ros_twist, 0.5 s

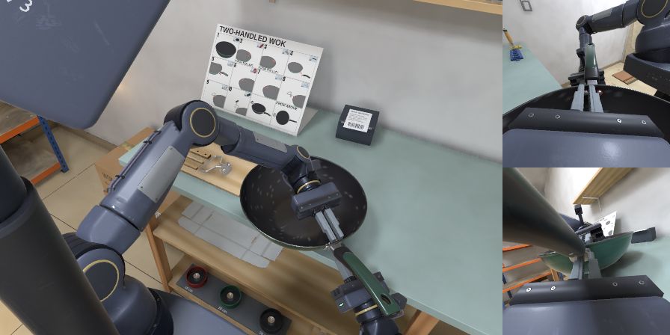R 441 -138 66, 59 76 28, 81 -57 -15, 7. L 458 -117 90, -59 -78 -21, -78 62 -12, 8. Base. Camera -65 -205 746, 64 38 -67, 52 -86 0

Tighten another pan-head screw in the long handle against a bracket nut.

right_twist: {linear: {x: 0.000, y: 0.000, z: 0.000}, angular: {x: 0.00, y: 0.00, z: 0.00}}
right_gripper: {position: 0.005}
left_twist: {linear: {x: -0.001, y: 0.002, z: 0.000}, angular: {x: -0.13, y: -0.19, z: -0.08}}
left_gripper: {position: 0.013}
cmd_vel: {linear: {x: 0.000, y: 0.000}, angular: {z: 0.000}}
